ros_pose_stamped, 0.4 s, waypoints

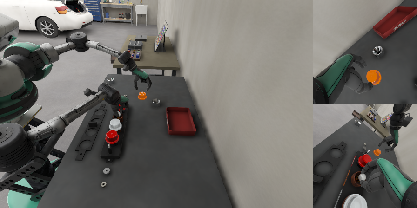R 531 36 70, 1 0 -100, 16 99 0, 15, tips 14 33 124, 24 64 126, 6 61 124, -10 43 56, -22 42 51. L 643 293 77, 0 1 -100, -100 0 0, 54, tips 15 -12 124, 24 -81 125, 6 -82 125, -10 -40 66, -21 -39 60. Base. Camera 690 -605 596, 5 81 -58, 100 -2 5
right_pose: {position: {x: 0.5314, y: 0.0361, z: 0.0696}, orientation: {x: 0.078, y: 0.997, z: 0.002, w: 0.003}}
right_gripper: {position: 0.0149}
right_thumb: {thumb_x: 0.0139, thumb_y: 0.0328, thumb_z: 0.1239}
right_index: {index_x: 0.0245, index_y: 0.0643, index_z: 0.1255}
right_middle: {middle_x: 0.0059, middle_y: 0.0611, middle_z: 0.1244}
right_ring: {ring_x: -0.0104, ring_y: 0.0430, ring_z: 0.0557}
right_little: {little_x: -0.0218, little_y: 0.0416, little_z: 0.0507}
left_pose: {position: {x: 0.6431, y: 0.2930, z: 0.0765}, orientation: {x: -0.708, y: 0.706, z: 0.003, w: 0.001}}
left_gripper: {position: 0.0542}
left_thumb: {thumb_x: 0.0150, thumb_y: -0.0121, thumb_z: 0.1243}
left_index: {index_x: 0.0239, index_y: -0.0812, index_z: 0.1252}
left_middle: {middle_x: 0.0063, middle_y: -0.0815, middle_z: 0.1251}
left_ring: {ring_x: -0.0102, ring_y: -0.0399, ring_z: 0.0659}
left_little: {little_x: -0.0212, little_y: -0.0389, little_z: 0.0596}
base: {forward: 0.0000, left: 0.0000, turn_left: 0.000}

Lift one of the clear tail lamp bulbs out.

right_pose: {position: {x: 0.5314, y: 0.0360, z: 0.0758}, orientation: {x: 0.079, y: 0.997, z: 0.002, w: 0.004}}
right_gripper: {position: 0.0003}
right_thumb: {thumb_x: 0.0169, thumb_y: 0.0528, thumb_z: 0.1169}
right_index: {index_x: 0.0214, index_y: 0.0503, index_z: 0.1205}
right_middle: {middle_x: 0.0058, middle_y: 0.0551, middle_z: 0.1214}
right_ring: {ring_x: -0.0106, ring_y: 0.0433, ring_z: 0.0555}
right_little: {little_x: -0.0214, little_y: 0.0415, little_z: 0.0506}
left_pose: {position: {x: 0.6429, y: 0.2929, z: 0.0767}, orientation: {x: -0.708, y: 0.706, z: 0.003, w: 0.001}}
left_gripper: {position: 0.0545}
left_thumb: {thumb_x: 0.0150, thumb_y: -0.0123, thumb_z: 0.1243}
left_index: {index_x: 0.0239, index_y: -0.0810, index_z: 0.1252}
left_middle: {middle_x: 0.0064, middle_y: -0.0815, middle_z: 0.1256}
left_ring: {ring_x: -0.0103, ring_y: -0.0399, ring_z: 0.0658}
left_little: {little_x: -0.0215, little_y: -0.0388, little_z: 0.0597}
base: {forward: -0.0001, left: -0.0001, turn_left: 0.000}
